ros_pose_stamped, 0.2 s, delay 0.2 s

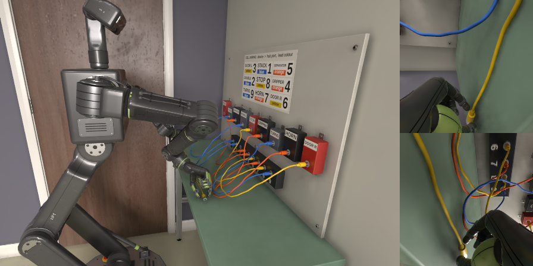R 382 -155 13, 3 -71 -70, 100 -4 8, 11, tips 13 29 124, 15 66 125, 6 43 74, -10 40 66, -21 39 60. L 393 455 14, 8 71 -70, -99 2 -10, 11, tips 14 -29 124, 15 -65 125, 6 -43 74, -10 -40 66, -21 -39 59. Base. Camera 176 -890 497, 23 93 -29, 97 -24 2
right_pose: {position: {x: 0.3825, y: -0.1546, z: 0.0126}, orientation: {x: 0.676, y: 0.628, z: -0.250, w: 0.294}}
right_gripper: {position: 0.0108}
right_thumb: {thumb_x: 0.0127, thumb_y: 0.0287, thumb_z: 0.1239}
right_index: {index_x: 0.0151, index_y: 0.0659, index_z: 0.1254}
right_middle: {middle_x: 0.0063, middle_y: 0.0431, middle_z: 0.0738}
right_ring: {ring_x: -0.0097, ring_y: 0.0398, ring_z: 0.0663}
right_little: {little_x: -0.0210, little_y: 0.0388, little_z: 0.0597}
left_pose: {position: {x: 0.3930, y: 0.4546, z: 0.0141}, orientation: {x: -0.660, y: 0.643, z: 0.236, w: 0.308}}
left_gripper: {position: 0.0105}
left_thumb: {thumb_x: 0.0140, thumb_y: -0.0288, thumb_z: 0.1241}
left_index: {index_x: 0.0151, index_y: -0.0654, index_z: 0.1252}
left_middle: {middle_x: 0.0059, middle_y: -0.0432, middle_z: 0.0738}
left_ring: {ring_x: -0.0099, ring_y: -0.0405, ring_z: 0.0661}
left_little: {little_x: -0.0208, little_y: -0.0386, little_z: 0.0591}
base: {forward: 0.0000, left: 0.0000, turn_left: 0.000}

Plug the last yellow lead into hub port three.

right_pose: {position: {x: 0.3823, y: -0.1557, z: 0.0108}, orientation: {x: 0.676, y: 0.628, z: -0.250, w: 0.293}}
right_gripper: {position: 0.0045}
right_thumb: {thumb_x: 0.0157, thumb_y: 0.0327, thumb_z: 0.1249}
right_index: {index_x: 0.0153, index_y: 0.0600, index_z: 0.1255}
right_middle: {middle_x: 0.0062, middle_y: 0.0433, middle_z: 0.0740}
right_ring: {ring_x: -0.0098, ring_y: 0.0398, ring_z: 0.0662}
right_little: {little_x: -0.0213, little_y: 0.0387, little_z: 0.0595}
left_pose: {position: {x: 0.3928, y: 0.4549, z: 0.0132}, orientation: {x: -0.660, y: 0.643, z: 0.237, w: 0.307}}
left_gripper: {position: 0.0048}
left_thumb: {thumb_x: 0.0150, thumb_y: -0.0328, thumb_z: 0.1241}
left_index: {index_x: 0.0151, index_y: -0.0614, index_z: 0.1252}
left_middle: {middle_x: 0.0058, middle_y: -0.0430, middle_z: 0.0737}
left_ring: {ring_x: -0.0099, ring_y: -0.0406, ring_z: 0.0660}
left_little: {little_x: -0.0205, little_y: -0.0386, little_z: 0.0591}
